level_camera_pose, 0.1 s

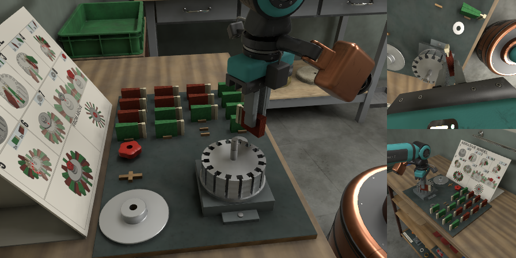R 106 315 489, 0 100 0, 79 0 61, 13. Camera 441, -1 57 82, 100 1 0
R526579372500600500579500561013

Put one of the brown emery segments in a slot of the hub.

R532579366500600499540500591000
